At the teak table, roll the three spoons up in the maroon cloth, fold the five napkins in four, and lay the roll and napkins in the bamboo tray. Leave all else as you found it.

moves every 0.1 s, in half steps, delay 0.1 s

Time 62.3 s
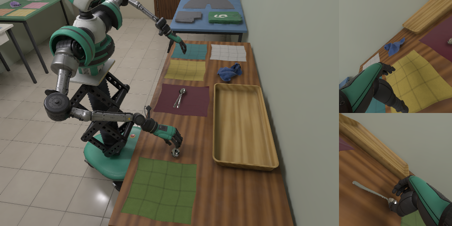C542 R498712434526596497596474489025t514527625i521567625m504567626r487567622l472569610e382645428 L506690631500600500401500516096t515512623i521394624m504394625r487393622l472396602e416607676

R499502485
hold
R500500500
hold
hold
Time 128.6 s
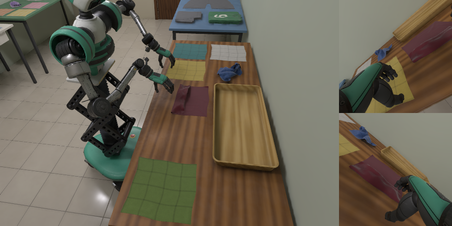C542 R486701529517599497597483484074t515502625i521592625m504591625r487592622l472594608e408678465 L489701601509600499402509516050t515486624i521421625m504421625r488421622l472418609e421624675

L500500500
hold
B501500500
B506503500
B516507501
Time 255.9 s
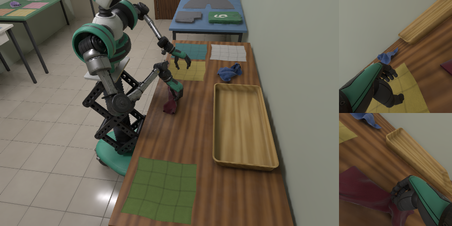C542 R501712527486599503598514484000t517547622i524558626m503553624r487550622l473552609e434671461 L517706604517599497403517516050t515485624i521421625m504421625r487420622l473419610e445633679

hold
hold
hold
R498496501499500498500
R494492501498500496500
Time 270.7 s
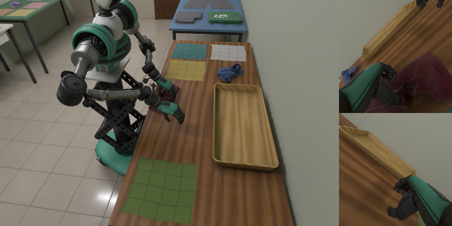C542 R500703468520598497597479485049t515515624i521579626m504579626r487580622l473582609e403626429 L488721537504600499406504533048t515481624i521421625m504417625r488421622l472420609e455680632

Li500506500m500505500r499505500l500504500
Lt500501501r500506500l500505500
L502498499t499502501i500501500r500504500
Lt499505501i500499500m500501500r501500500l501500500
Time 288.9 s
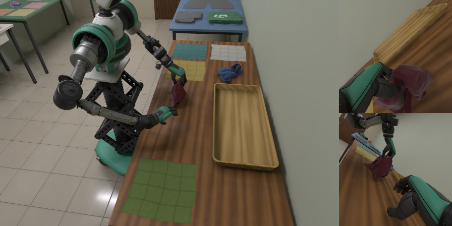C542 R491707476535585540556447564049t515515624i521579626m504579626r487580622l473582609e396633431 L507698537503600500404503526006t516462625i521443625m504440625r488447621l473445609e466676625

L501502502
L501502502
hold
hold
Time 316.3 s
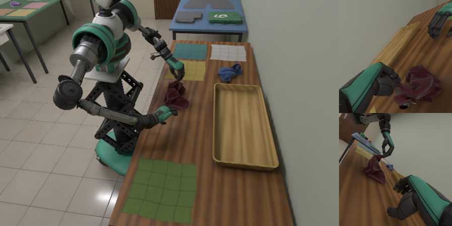C542 R491707476535585540556447564049t515515624i521579626m504579626r487580622l473582609e396633431 L506692544509599494419511557000t515443617i525441626m504448624r488450621l472448610e466667643

L546490476499492498500
L544490477498492496500
L543492478499494498500
L539492480499494498500
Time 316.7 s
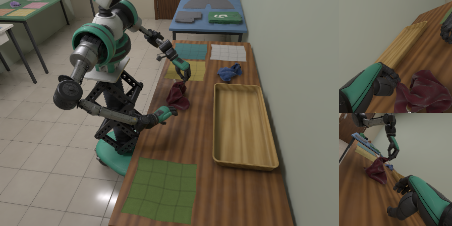C542 R491707476535585540556447564049t515515624i521579626m504579626r487580622l473582609e396633431 L516691540510599494416512553000t515443617i525441626m504448624r488450621l472448610e470668636

L537492481499494498500
L532492483499494498500
L527494486499496498500
L518496491
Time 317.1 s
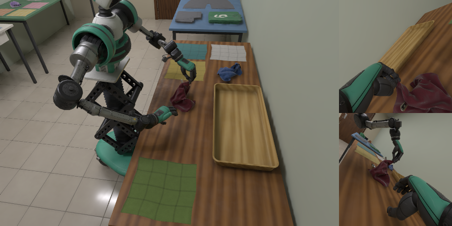C542 R491707476535585540556447564049t515515624i521579626m504579626r487580622l473582609e396633431 L523689536511599494414513549000t515443617i525441626m504448624r488450621l472448610e474667630

L512498496499498498500
L505498497
L502498499
hold
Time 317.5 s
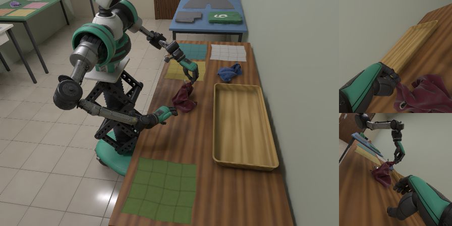C542 R491707476535585540556447564049t515515624i521579626m504579626r487580622l473582609e396633431 L526689534512599494413514548000t516443617i525441626m504448624r488450621l472448610e475667628

hold
hold
hold
hold
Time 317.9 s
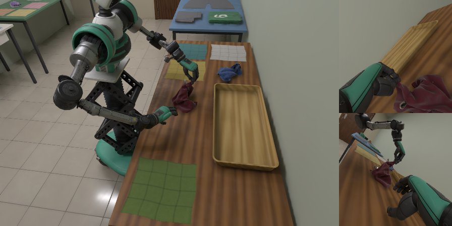C542 R491707476535585540556447564049t515515624i521579626m504579626r487580622l473582609e396633431 L526689534512599494413514548000t516443617i525441626m504448624r488450621l472448610e475667628

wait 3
L502498499
L503496496
L504494495499500498500
L505492493
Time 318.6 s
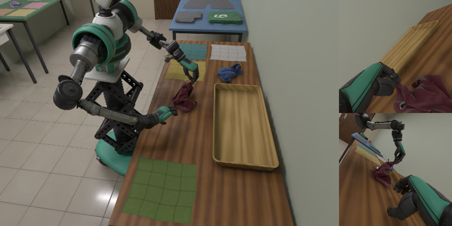C542 R491707476535585540556447564049t515515624i521579626m504579626r487580622l473582609e396633431 L526689534512599494413514548000t516443617i525441626m504448624r488450621l472448610e475667628

L509490491498500496500
L510486488
L511484487498502496500
L513484486495502496500
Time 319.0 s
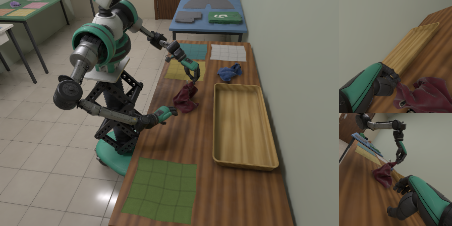C542 R491707476535585540556447564049t515515624i521579626m504579626r487580622l473582609e396633431 L528686532514599493414516548000t516443617i525441626m504448624r488450621l472448610e476667627

L515484485495502496500
L514482484497500495500
L515480481497500495500
L516482483496500493500
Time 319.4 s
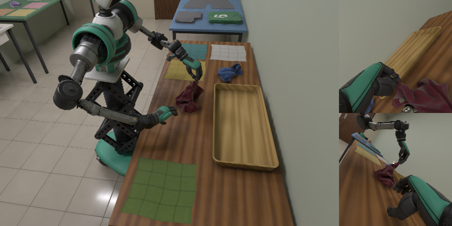C542 R491707476535585540556447564049t515515624i521579626m504579626r487580622l473582609e396633431 L531683529517598490415520549000t515443617i525441626m504448624r488450621l472448610e477666624

L516480483496502493500
L516480483497502495500
L516480483497502495500
L516482483497500495500
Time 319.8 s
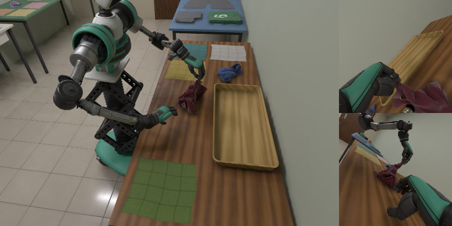C542 R491707476535585540556447564049t515515624i521579626m504579626r487580622l473582609e396633431 L535680525521597488416524549000t515443617i525441626m504448624r488450621l472448610e479665621

L514482484497500495500t504483489
L513484486495500496500
L511484487495502496500
L510486488
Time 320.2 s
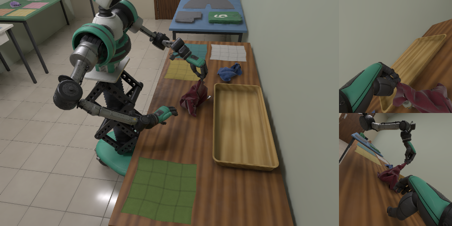C542 R491707476535585540556447564049t515515624i521579626m504579626r487580622l473582609e396633431 L538676522524596486417528549000t515443617i525441626m504448624r488450621l472448610e480664618

L508488489498500496500
L507490492498500496500
L506492495
hold
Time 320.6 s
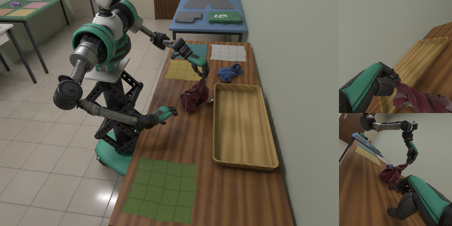C542 R491707476535585540556447564049t515515624i521579626m504579626r487580622l473582609e396633431 L540674520526595485418530549000t515443617i525441626m504448624r488450621l472448610e481663617

L502498499
hold
hold
hold
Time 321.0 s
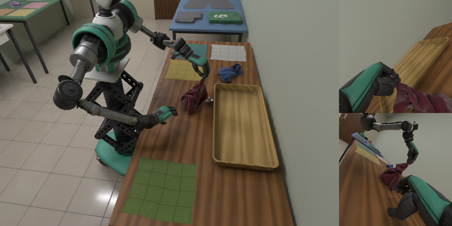C542 R491707476535585540556447564049t515515624i521579626m504579626r487580622l473582609e396633431 L540674519526595484418530549000t515443617i525441626m504448624r488450621l472448610e481663616

hold
hold
hold
hold
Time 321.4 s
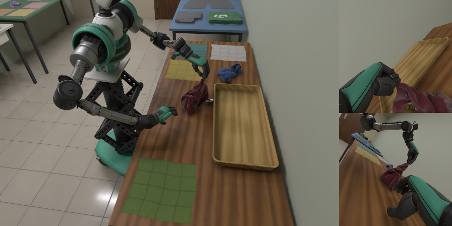C542 R491707476535585540556447564049t515515624i521579626m504579626r487580622l473582609e396633431 L540674519526595484418530549000t515443617i525441626m504448624r488450621l472448610e481663616

hold
hold
hold
hold
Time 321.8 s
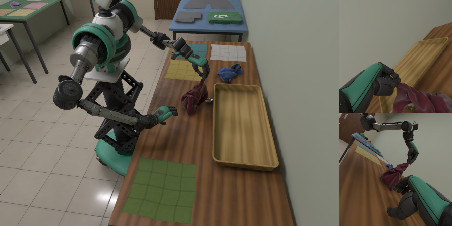C542 R491707476535585540556447564049t515515624i521579626m504579626r487580622l473582609e396633431 L540674519526595484418530549000t515443617i525441626m504448624r488450621l472448610e481663616

hold
hold
hold
hold
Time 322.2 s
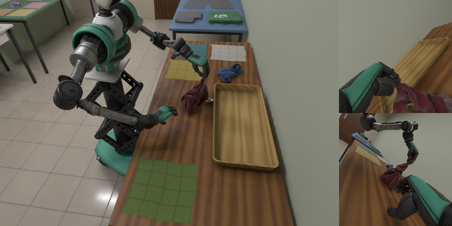C542 R491707476535585540556447564049t515515624i521579626m504579626r487580622l473582609e396633431 L540674519526595484418530549000t515443617i525441626m504448624r488450621l472448610e481663616

hold
hold
hold
hold
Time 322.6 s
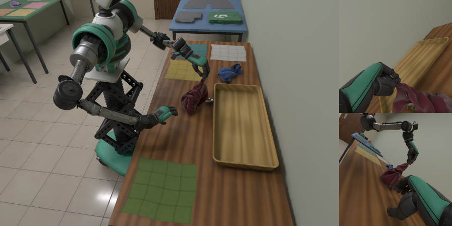C542 R491707476535585540556447564049t515515624i521579626m504579626r487580622l473582609e396633431 L540674519526595484418530549000t515443617i525441626m504448624r488450621l472448610e481663616

hold
hold
hold
hold
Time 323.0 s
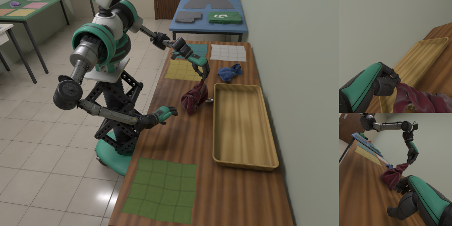C542 R491707476535585540556447564049t515515624i521579626m504579626r487580622l473582609e396633431 L540674519526595484418530549000t515443617i525441626m504448624r488450621l472448610e481663616

hold
hold
hold
hold
hold
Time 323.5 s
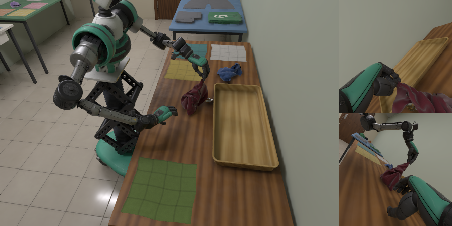C542 R491707476535585540556447564049t515515624i521579626m504579626r487580622l473582609e396633431 L540674519526595484418530549000t515443617i525441626m504448624r488450621l472448610e481663616

hold
hold
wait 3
L496498500
L494496501499500498500
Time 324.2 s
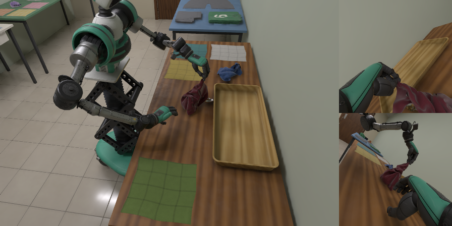C542 R491707476535585540556447564049t515515624i521579626m504579626r487580622l473582609e396633431 L540674519526595484418530549000t515443617i525441626m504448624r488450621l472448610e481663616

L492496502
L488494504499500498500e502498508
L484492504499500498500
L481490503498500496500
